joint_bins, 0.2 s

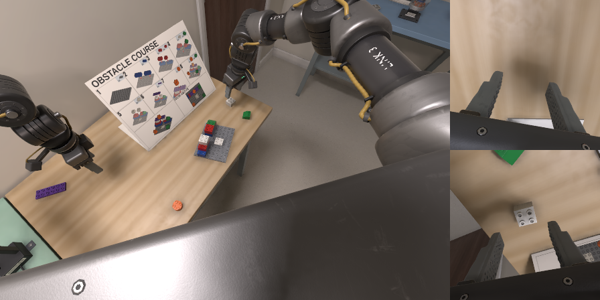R joints 89 14 -127 58 -46 15 113, 682 -213 83, 15 10 -98, -49 87 1, 58. L joints 95 42 -122 106 -61 -4 87, 482 321 106, 0 -1 -100, 91 42 0, 56. Torso joints 868. Camera 113 -17 685, 46 -13 -88, -27 -96 0

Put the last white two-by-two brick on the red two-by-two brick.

120 124 127 119 134 127 121 134 131 148 123 121 130 131 84 131 128
